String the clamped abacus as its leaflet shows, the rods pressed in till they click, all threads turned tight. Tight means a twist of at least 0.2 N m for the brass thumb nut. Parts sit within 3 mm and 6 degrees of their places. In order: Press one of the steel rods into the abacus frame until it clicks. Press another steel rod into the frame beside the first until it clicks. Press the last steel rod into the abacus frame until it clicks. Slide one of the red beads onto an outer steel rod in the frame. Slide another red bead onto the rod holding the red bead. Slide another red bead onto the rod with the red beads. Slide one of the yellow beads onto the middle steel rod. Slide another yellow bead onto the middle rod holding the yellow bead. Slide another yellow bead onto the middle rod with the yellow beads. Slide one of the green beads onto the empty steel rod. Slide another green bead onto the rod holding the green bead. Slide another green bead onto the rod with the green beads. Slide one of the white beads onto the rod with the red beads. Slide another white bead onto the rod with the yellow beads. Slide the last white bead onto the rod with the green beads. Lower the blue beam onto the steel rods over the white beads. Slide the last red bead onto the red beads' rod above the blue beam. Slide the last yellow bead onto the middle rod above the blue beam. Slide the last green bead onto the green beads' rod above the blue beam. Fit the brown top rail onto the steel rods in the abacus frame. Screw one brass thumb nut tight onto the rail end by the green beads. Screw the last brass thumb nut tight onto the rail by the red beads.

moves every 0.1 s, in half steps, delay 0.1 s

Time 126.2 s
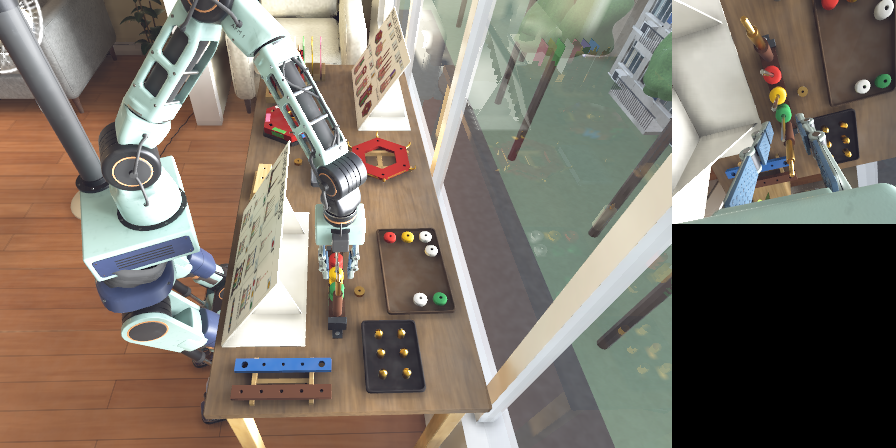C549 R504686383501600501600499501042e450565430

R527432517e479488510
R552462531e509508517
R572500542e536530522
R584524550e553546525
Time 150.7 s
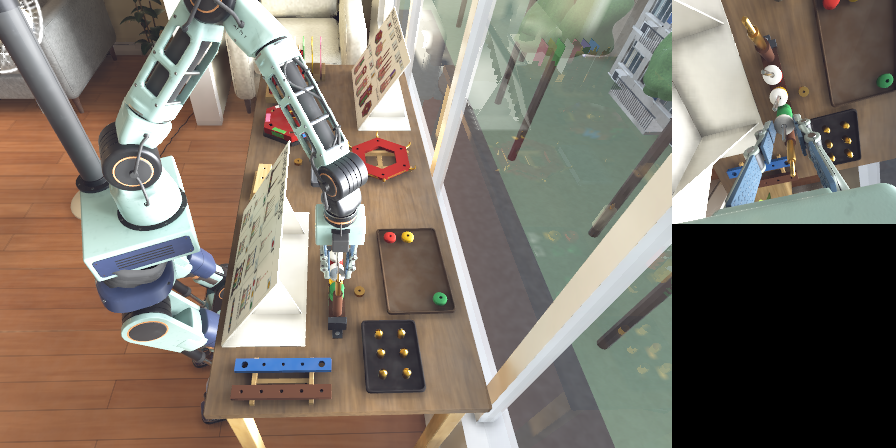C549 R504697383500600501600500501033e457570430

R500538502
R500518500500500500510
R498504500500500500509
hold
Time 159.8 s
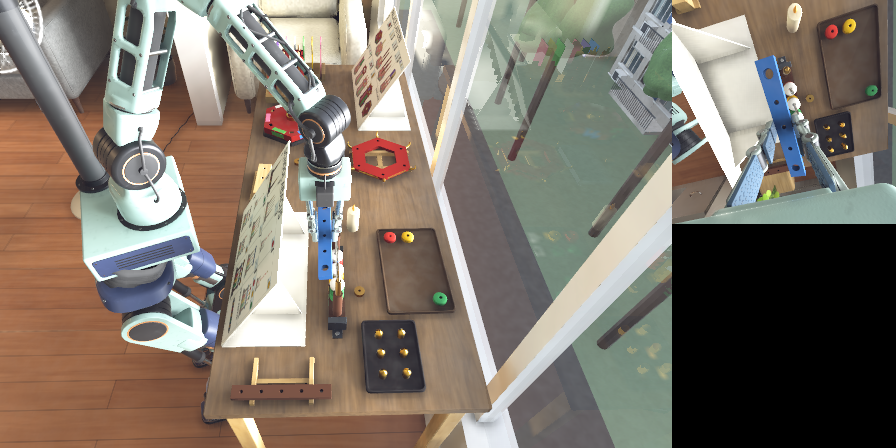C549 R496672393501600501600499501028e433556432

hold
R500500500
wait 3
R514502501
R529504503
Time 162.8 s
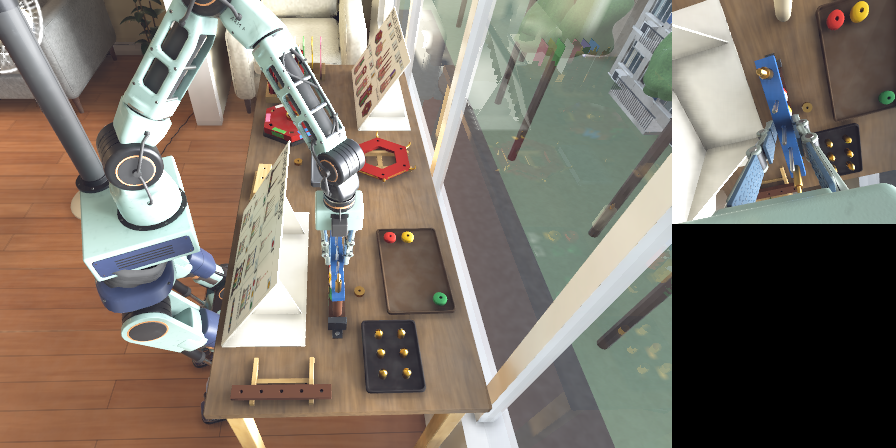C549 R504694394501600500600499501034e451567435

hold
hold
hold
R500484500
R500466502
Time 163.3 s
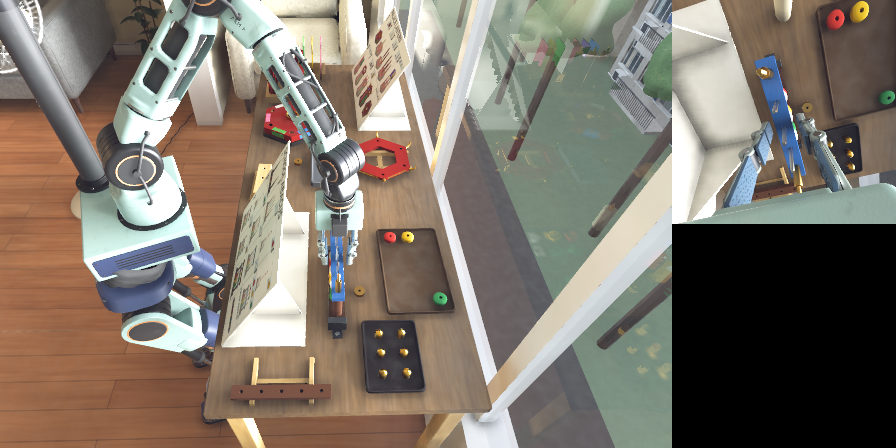C549 R504694394501600500600499501044e451567435

R503438504500502500500
R507420505500506500500
R520428519500514500500e470486513
R535456536500520500500
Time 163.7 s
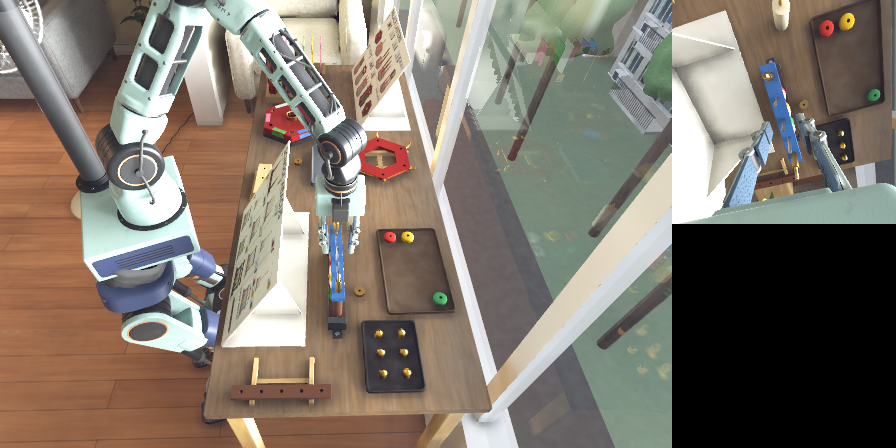C549 R505679395501600501600499498044e443562435

R555492555500526502500
R565520566500532502500
R565540568500532500500e546552551
R563548568500532498500
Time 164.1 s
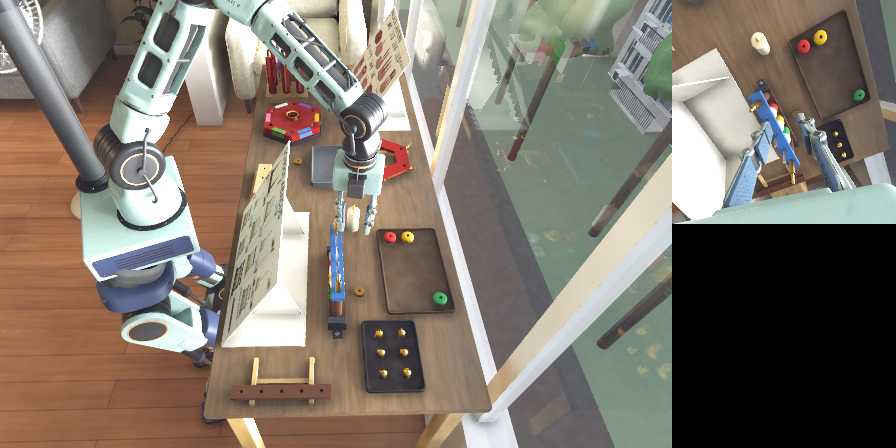C549 R517679407500600500597500477044e450570445

R560552562500530498500
R560558561500532500500
R557562557500532500500
R555566557502532498500e540568533
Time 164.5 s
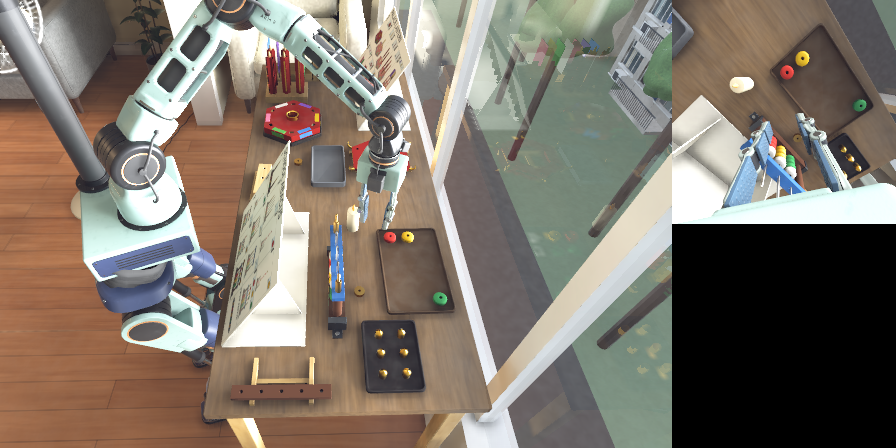C549 R530690421499600500589501454044e460584453

R550570552502532498500
R545570547500530498500
R532562533500524498500
R518548519502516498500
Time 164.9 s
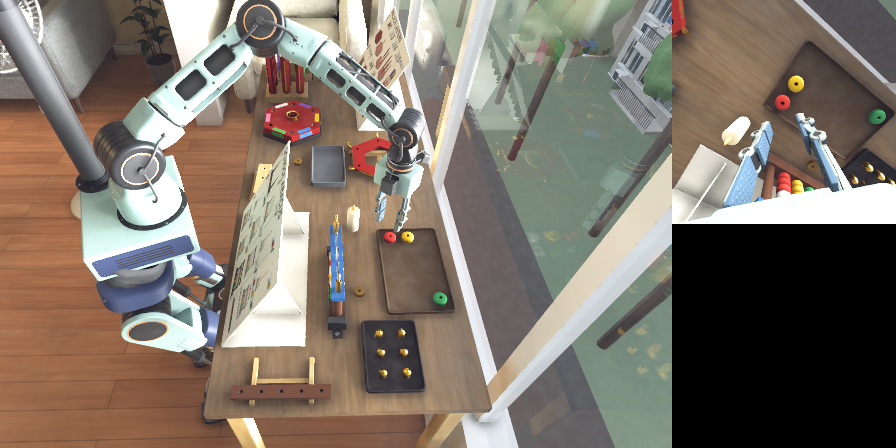C549 R540704431499600500577501436044e466596457

R509526506502510498500
R504512501
hold
hold
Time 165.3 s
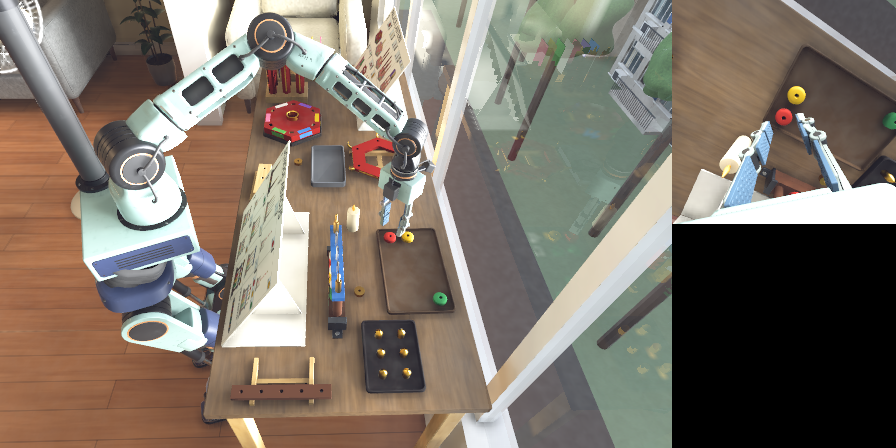C549 R543711433500600500571500430044e469601458

hold
hold
hold
R500512500
R498528500
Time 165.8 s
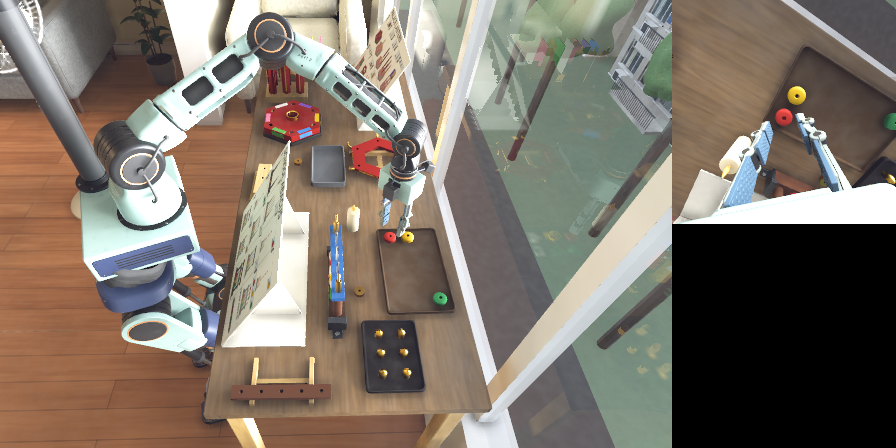C549 R543711433500600500571500430044e469601458

R498540500e507524507
R500542500
R500530500
R500514498500500498500
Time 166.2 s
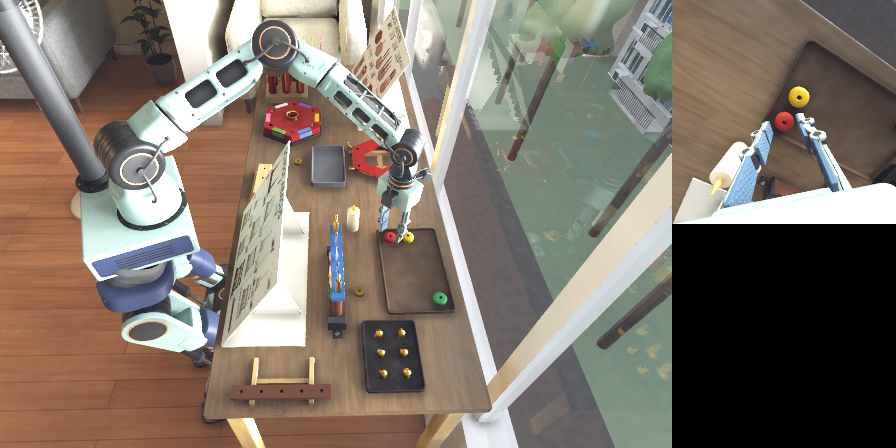C549 R542719434500600500571500430044e471606459

hold
hold
hold
R500500500500500500484
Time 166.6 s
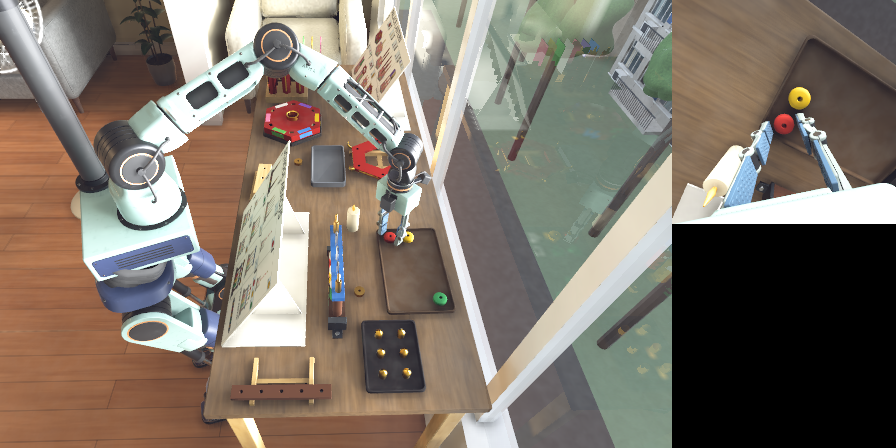C549 R543720433500600500571500430044e471606459

hold
hold
hold
hold
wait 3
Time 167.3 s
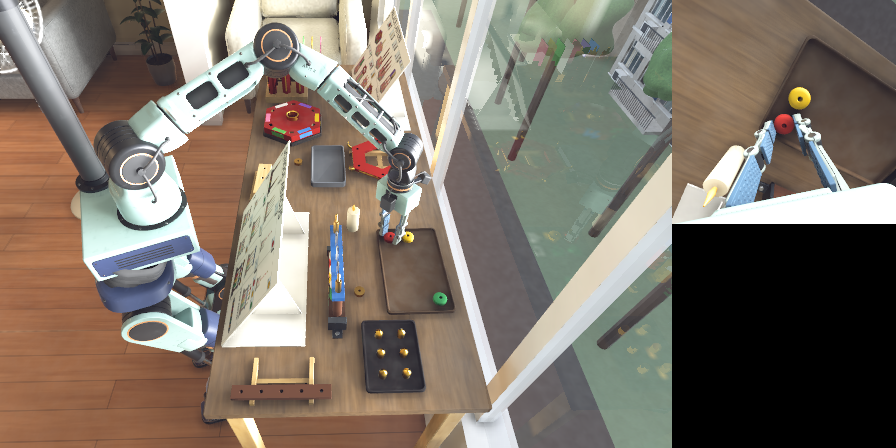C549 R543720433500600500571500430033e471606459

hold
R500500500500500500494
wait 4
R500484500
R498464500500498500500
R493438495500486500500
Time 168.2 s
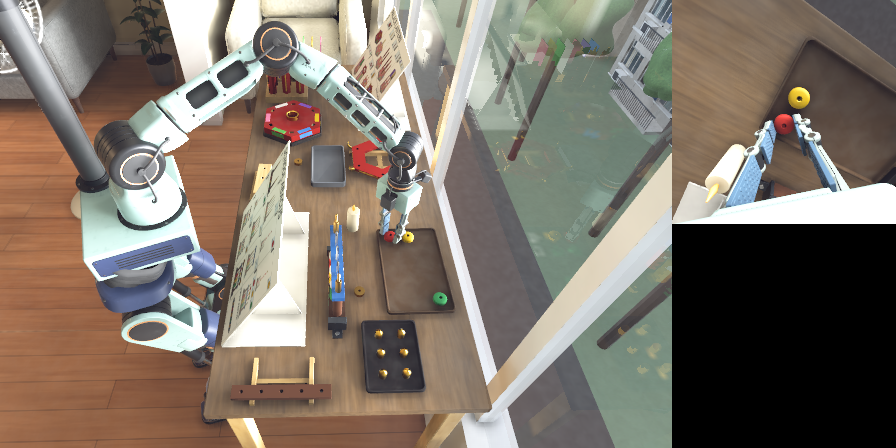C549 R543718433501600500572500430033e471605459

R488416488500474500500e474446492
R476410480500470502500e468438489
R465414474500470502500e463432484
R456420467500470500500e458428481
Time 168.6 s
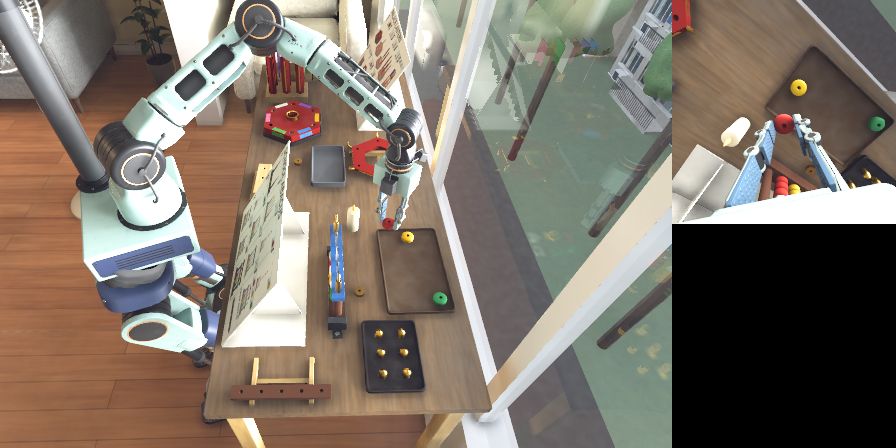C549 R537698429501600500585499447033e463589456

R448426460500470502500e455430477
R443430455498468502500
R441436454498468502500
R436444450500470502500
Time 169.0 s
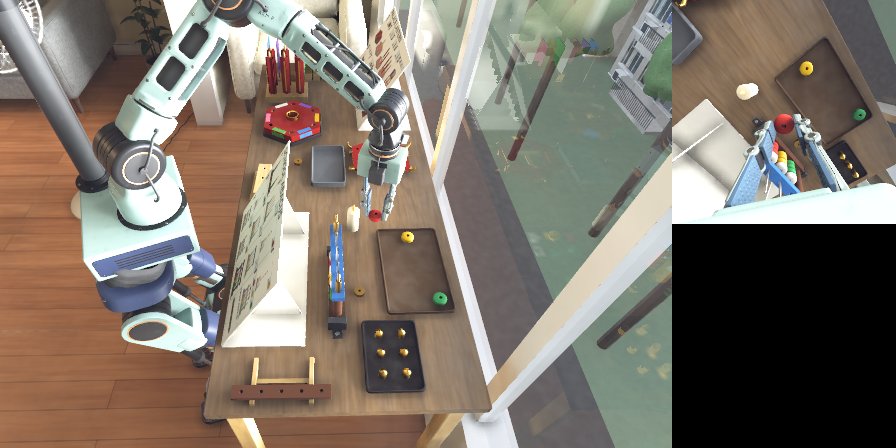C549 R524683420501600501595499470033e451573450

R434450447500470502500
R431456445498470500500e444448461
R432466447498470500500e447456463
R444482457500476502500e462470468
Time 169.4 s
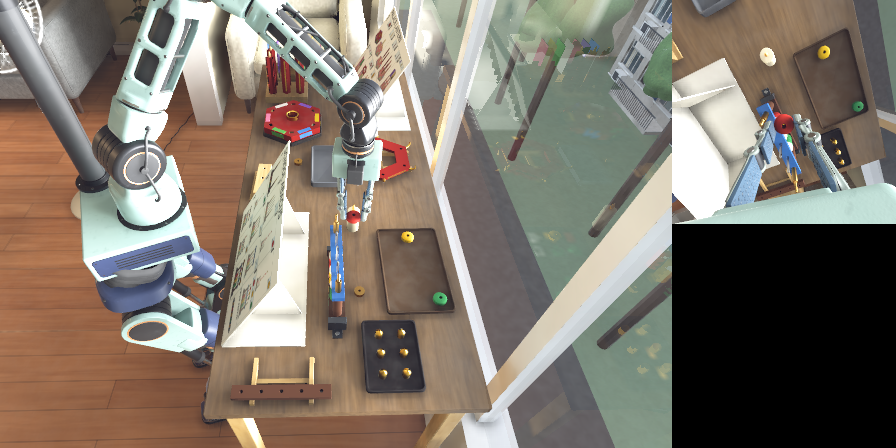C549 R509673408502600501600498492033e439561441

R460498469500484502500e478482478
R481504483498490502500e492492489
R492506491
hold
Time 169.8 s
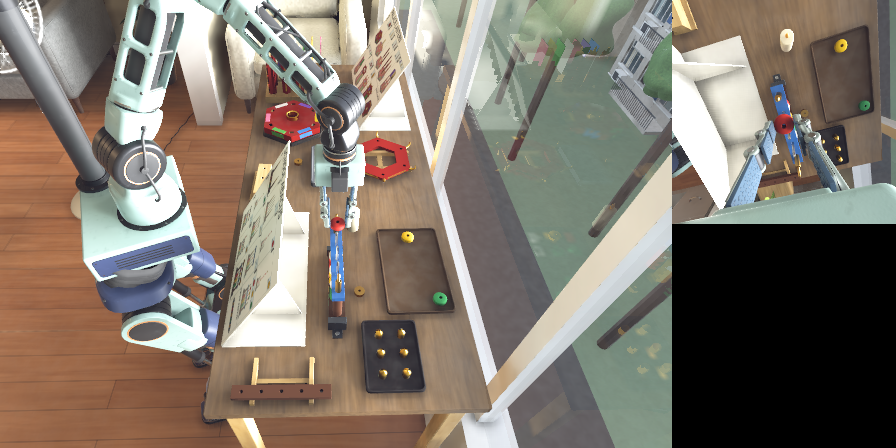C549 R503673404500600501600499501033e436559437

R500502500
hold
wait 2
R500510500
R500520500
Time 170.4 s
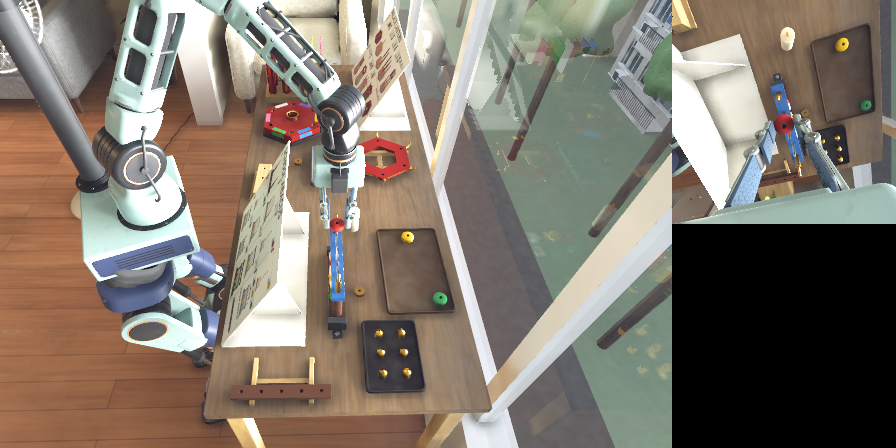C549 R503674404500600501600500501033e437559437

R500524500
R500522500
R500526500
R500536500
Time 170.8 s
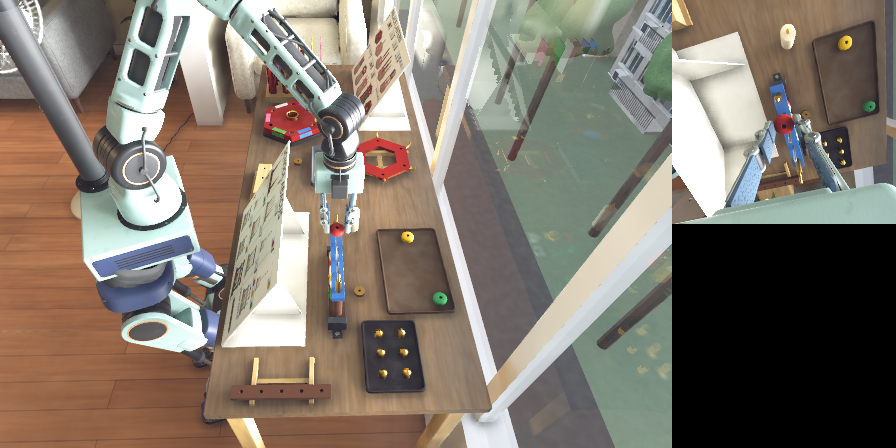C549 R503678404500600501600500501033e439560438

R500544500
R500548500e528518507
R498534500e519514507
R500516500502500498510e508506501
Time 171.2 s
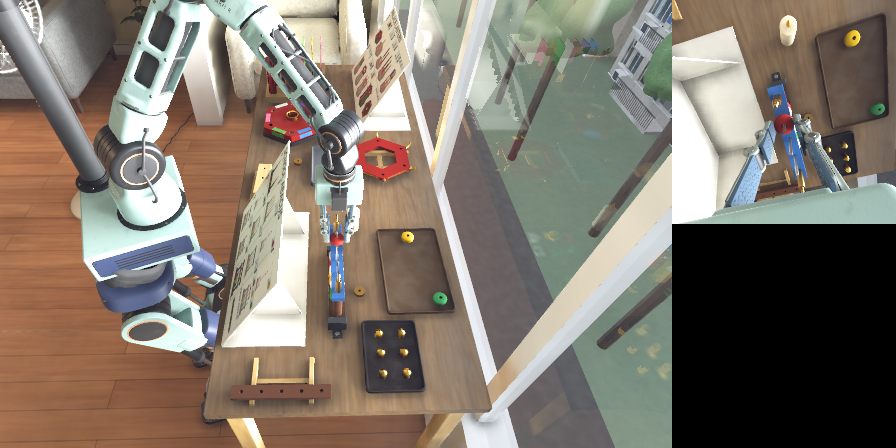C549 R503687404500600501600500501033e444564439

R500502500502500500509
hold
hold
R500500500
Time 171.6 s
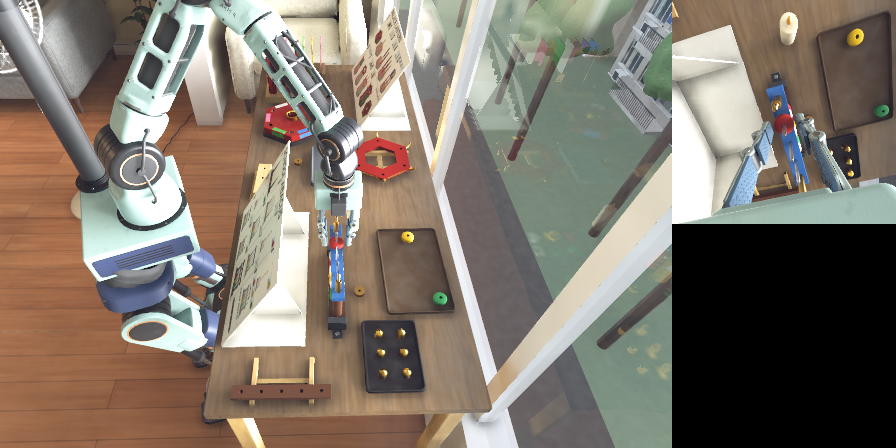C549 R503689404500600501600500501042e446564439

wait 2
R500480500
R502460502
R509442506
R523440514
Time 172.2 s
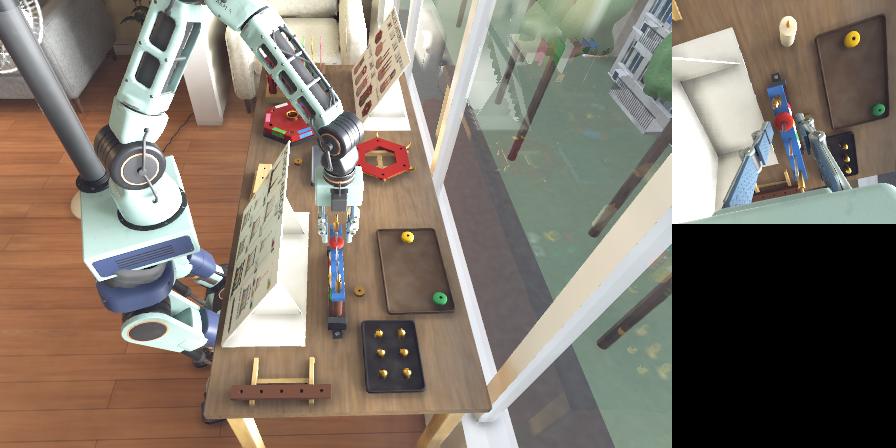C549 R504685404501600502600499501042e443563439

R548470530
R570510542498500500500e544538533
R584540548e564556539
R584554550e569564532
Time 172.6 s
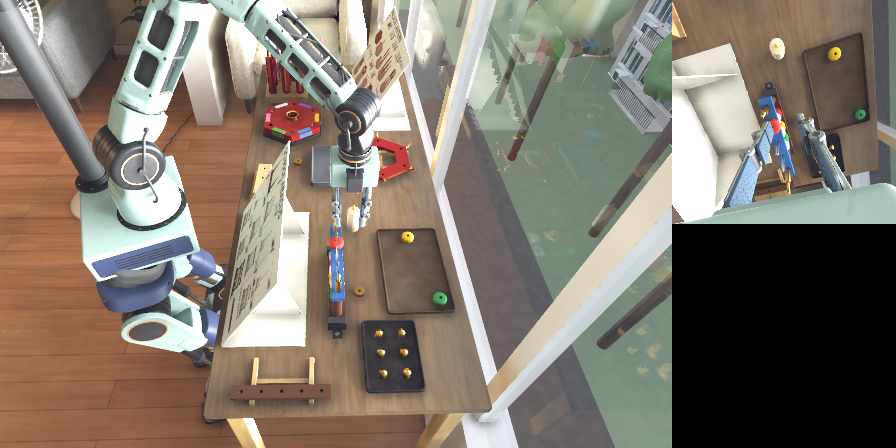C549 R516680411500600501600500501042e449568444

R579560547e568568527
R579564547
R579568547
R577570545
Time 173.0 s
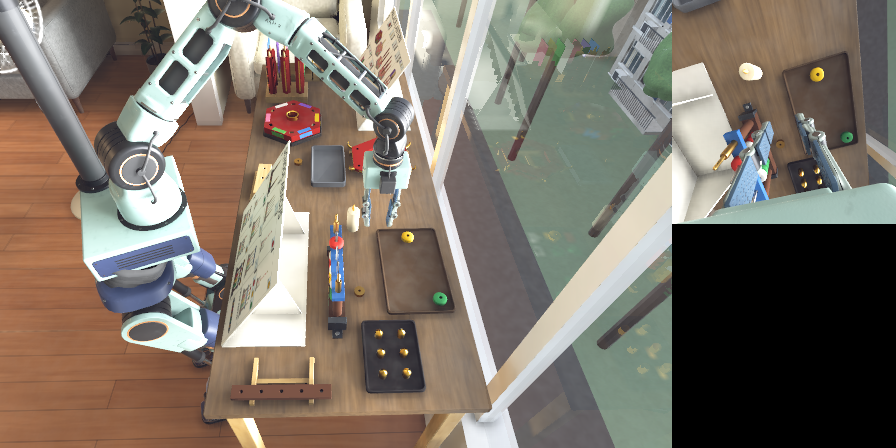C549 R534692422500600500600500501042e463584449

R575570544
R572568542e548584508
R561558536
R545544526500500498500
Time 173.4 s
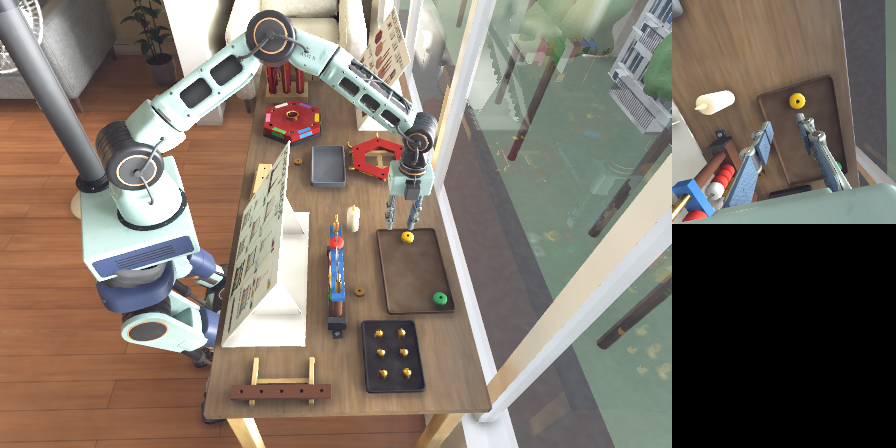C549 R548705430499600500600501501042e472598450

R527524514
R511512506
R505504503
hold
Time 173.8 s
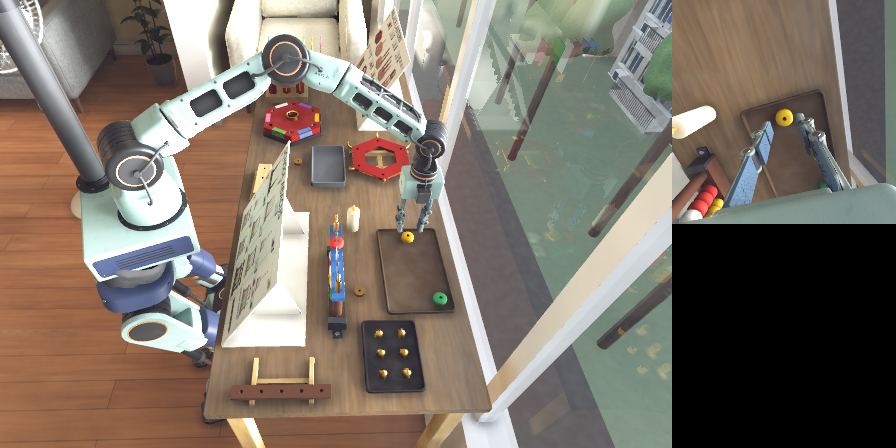C549 R555712434500600500600500501042e476607449

hold
hold
hold
R500512498
R500526498
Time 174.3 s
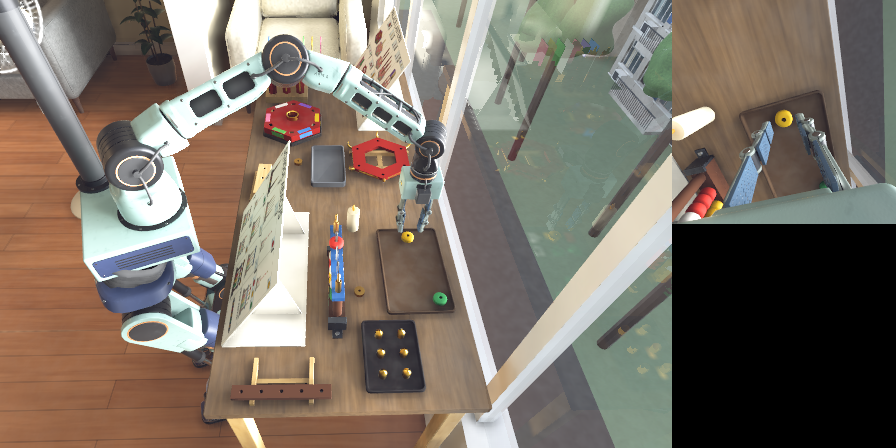C549 R555712434500600500600500501042e477607449

R500536498
R502538500
R502528500
R500516500
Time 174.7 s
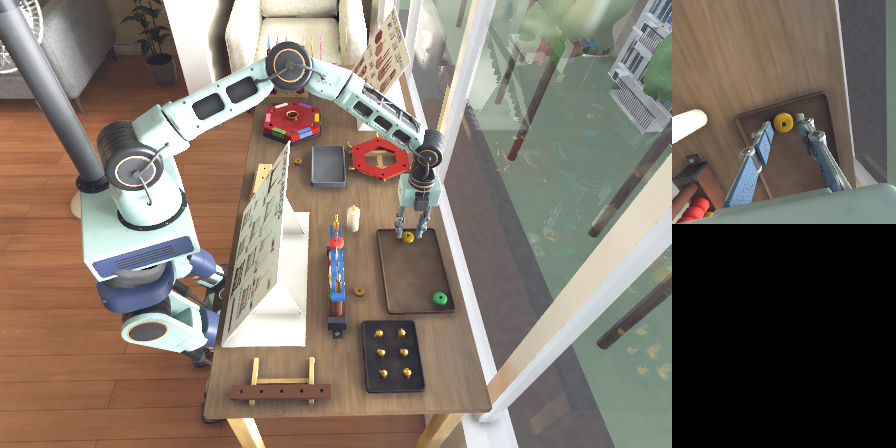C549 R555720434500600500600500501042e478612449

hold
hold
R500500500500500500477
hold
